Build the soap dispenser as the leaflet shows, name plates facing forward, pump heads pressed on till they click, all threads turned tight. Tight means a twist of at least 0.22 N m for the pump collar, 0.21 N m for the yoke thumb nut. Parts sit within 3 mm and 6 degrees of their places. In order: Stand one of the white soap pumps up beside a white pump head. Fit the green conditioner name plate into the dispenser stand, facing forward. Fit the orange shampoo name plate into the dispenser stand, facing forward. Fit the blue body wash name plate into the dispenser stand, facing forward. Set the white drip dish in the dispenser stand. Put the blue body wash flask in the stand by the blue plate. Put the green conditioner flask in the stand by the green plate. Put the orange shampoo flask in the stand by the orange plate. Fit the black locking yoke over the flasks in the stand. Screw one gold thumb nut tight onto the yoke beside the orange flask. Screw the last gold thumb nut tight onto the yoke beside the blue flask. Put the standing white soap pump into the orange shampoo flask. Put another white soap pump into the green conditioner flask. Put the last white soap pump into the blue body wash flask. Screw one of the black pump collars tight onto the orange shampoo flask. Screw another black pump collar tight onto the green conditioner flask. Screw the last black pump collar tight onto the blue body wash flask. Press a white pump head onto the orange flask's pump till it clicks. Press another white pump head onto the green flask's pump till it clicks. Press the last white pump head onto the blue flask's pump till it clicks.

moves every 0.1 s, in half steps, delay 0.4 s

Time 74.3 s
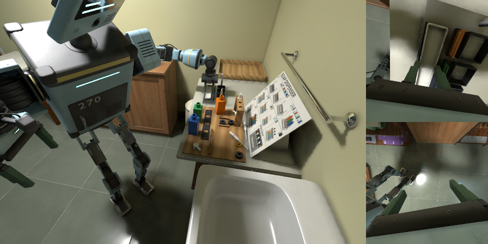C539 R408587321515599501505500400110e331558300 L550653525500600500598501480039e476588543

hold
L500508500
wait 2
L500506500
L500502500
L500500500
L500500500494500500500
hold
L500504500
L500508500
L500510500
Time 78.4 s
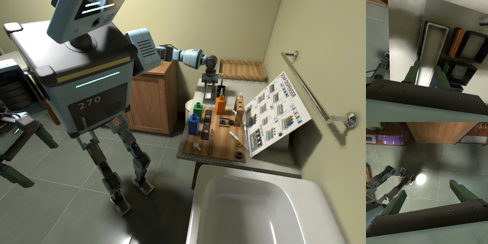C539 R408587321515599501505500400110e331558300 L550653525499600498598500479039e476588542

L501504499497500500500
L501506499
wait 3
L501504499
L501500499
L503496500
L504496498
L504500498
L504502498
L504504498
L504506498
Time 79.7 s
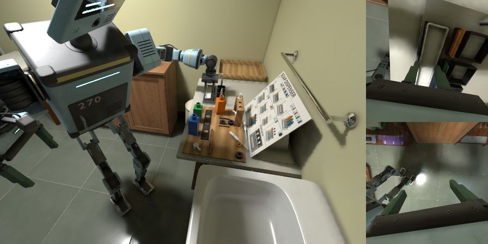C539 R408587321515599501505500400110e331558300 L550653525499600497598501479039e476589542

L504508498
L504508498
L503502500500500500500
hold
hold
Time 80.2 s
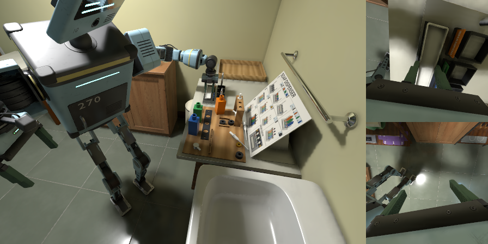C539 R408587321515599501505500400110e331558300 L550653525499600498598500479039e476589542

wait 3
L504504498499498499500
hold
L504506498
hold
hold
L504504498
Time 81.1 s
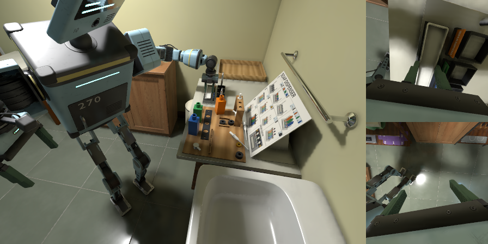C539 R408587321515599501505500400110e331558300 L550653525499600498598500479039e476589542

L504498498
L507496498
L508496497
L508498497
L508500497
L508502497
L508506497
L501500499500500500500
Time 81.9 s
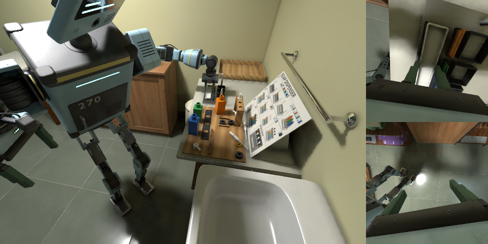C539 R408586321515599501505500400110e331558300 L550653525498600498598501479039e477588542

hold
hold
L503500500
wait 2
L503500500500500500510
L503500500500500500507
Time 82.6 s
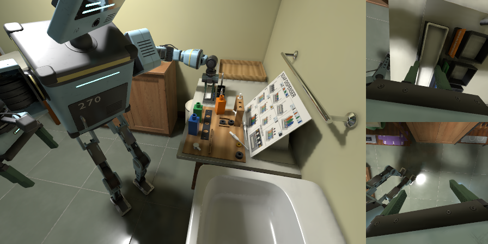C539 R408587321515599501505500400110e331558300 L550653525498600498598502479039e477588542

hold
hold
hold
L500496500
L500486500
L500464500
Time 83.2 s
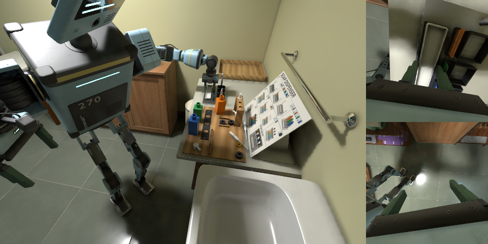C539 R408587321515599501505500400110e331558300 L550653525498600498598502479046e477588542

L499440499
L497416492500496500500
L492408473500488500503
L483424442500476500500
L473446416501464501500
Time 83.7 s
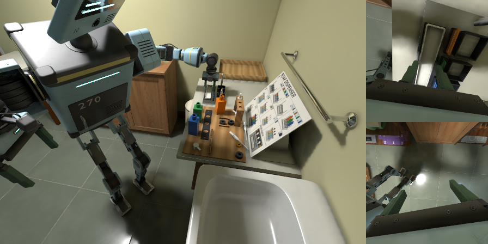C539 R408587321515599501505500400110e331558300 L550645525498600498598501479046e476587543

L466460396501454501500e517490497
L462468386499450501505e524472498
L460470382499450501500e535474492
L459470381499448501503e548482482
L460470379499448501500e559480476
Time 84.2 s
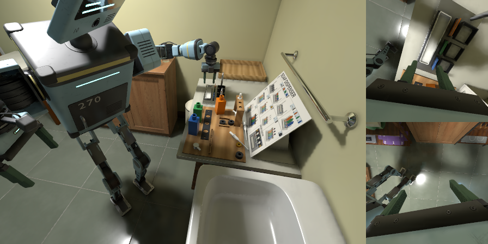C539 R408587321515599501505500400110e331558300 L545626507499600499600501506049e478585543

L460472382500450503500e570474467
L460472382500448503500e578464459
L462470383499448501505
L460470382499450501500
L460468382499450501503
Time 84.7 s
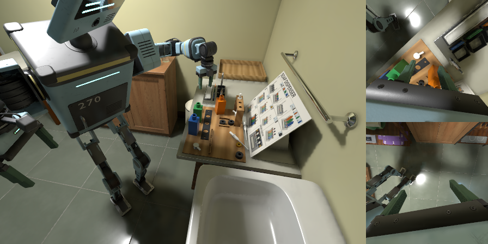C539 R408587321515599501505500400110e331558300 L535618475499600499586501551057e492578537

L462472383499450501500
L462480386499452501500
L465498400497460503500
L471518417497472503500e543468423
L480540442499486501500
